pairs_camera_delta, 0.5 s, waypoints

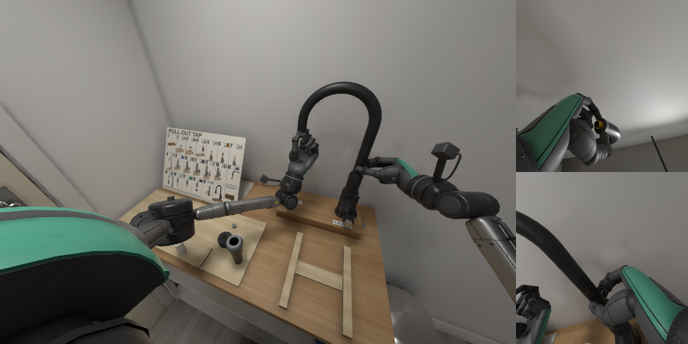R 310 -9 511, -66 -2 75, 66 -49 57, 18, tips 24 31 123, 23 66 125, 7 64 124, -10 43 56, -22 42 51. L 133 -127 519, -4 -82 -58, -61 48 -63, 13, tips 17 -27 107, 17 -66 108, 7 -45 64, -10 -42 57, -22 -41 52. Base. Head 32 31. Camera 1341, -5 -81 -59

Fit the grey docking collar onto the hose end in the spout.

R: position x=+0 y=+15 z=+14 rotation rx=-1.5 ry=-0.1 rz=+0.3 grip=-15 thumb thumb_x=-2 thumb_y=+40 thumb_z=-21 index index_x=-3 index_y=-23 index_z=-9 middle middle_x=-2 middle_y=-20 middle_z=-10 ring ring_x=+0 ring_y=+0 ring_z=+0 little little_x=+0 little_y=+0 little_z=+0 | L: position x=+0 y=-9 z=-5 grip=-13 thumb thumb_x=+1 thumb_y=-25 thumb_z=-13 index index_x=+5 index_y=+25 index_z=-17 middle middle_x=+0 middle_y=+0 middle_z=-1 ring ring_x=+0 ring_y=-1 ring_z=-1 little little_x=+0 little_y=-1 little_z=-1 | base forward=+0 left=+0 turn_left=+0.0
